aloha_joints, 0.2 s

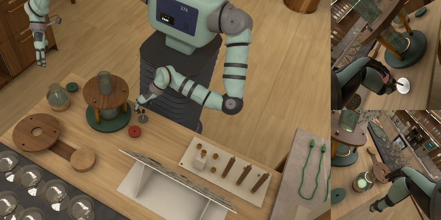R joints 37 100 -54 104 126 -38 -21, 433 -429 231, 0 0 -100, 84 54 0, 75, tips 13 -4 104, 18 83 106, 3 83 105. L joints 41 33 -75 121 38 -92 94, 329 11 86, 0 0 -100, -89 46 0, 32, tips 12 -17 104, 17 -61 106, 3 -62 105. Torso joints 310. Base. Camera 1005 438 1115, -56 -26 -79, -51 85 8
[0.716, 0.569, -1.308, 2.113, 0.655, -1.613, 1.637, 0.40, 0.012, -0.017, 0.104, 0.017, -0.061, 0.106, 0.003, -0.062, 0.105, 0.646, 1.743, -0.940, 1.808, 2.195, -0.657, -0.374, 0.93, 0.013, -0.004, 0.104, 0.018, 0.083, 0.106, 0.003, 0.083, 0.105, 0.310, 0.000, 0.000, 0.000]

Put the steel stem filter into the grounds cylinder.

[0.707, 0.567, -1.323, 2.088, 0.624, -1.574, 1.619, 0.40, 0.012, -0.017, 0.105, 0.017, -0.062, 0.106, 0.004, -0.061, 0.106, 0.644, 1.746, -0.939, 1.809, 2.199, -0.656, -0.377, 0.93, 0.013, -0.004, 0.104, 0.018, 0.083, 0.106, 0.003, 0.083, 0.105, 0.310, 0.000, 0.000, 0.000]
